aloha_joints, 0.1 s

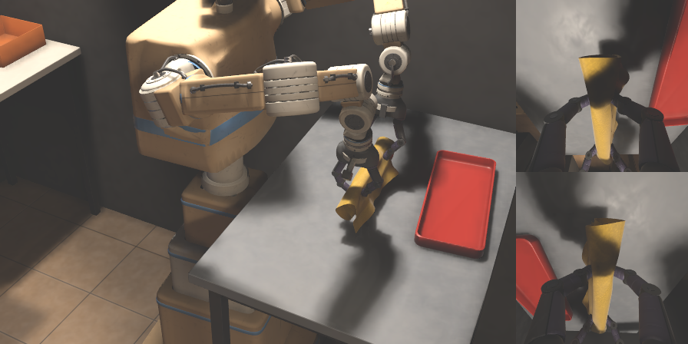R joints 114 15 -115 105 -54 16 5, 376 -85 97, 1 21 -98, -100 5 0, 23, tips 0 -18 145, 0 21 146. L joints 111 14 -111 99 -58 18 -5, 386 81 95, -1 -21 -98, 100 -6 0, 23, tips 0 19 145, 0 -20 146. Torso joints 507. Base. Camera 623 -1244 984, -32 75 -58, 92 38 -1
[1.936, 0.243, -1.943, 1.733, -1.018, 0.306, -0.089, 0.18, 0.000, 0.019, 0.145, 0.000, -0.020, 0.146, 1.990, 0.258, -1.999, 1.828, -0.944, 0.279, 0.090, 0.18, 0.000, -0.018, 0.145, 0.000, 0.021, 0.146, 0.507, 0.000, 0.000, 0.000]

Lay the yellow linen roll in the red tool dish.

[1.935, 0.243, -1.944, 1.729, -1.018, 0.308, -0.092, 0.06, 0.000, 0.008, 0.141, 0.000, -0.003, 0.140, 1.990, 0.257, -2.000, 1.824, -0.944, 0.282, 0.086, 0.06, 0.000, -0.007, 0.141, 0.000, 0.005, 0.139, 0.507, 0.004, 0.001, 0.006]
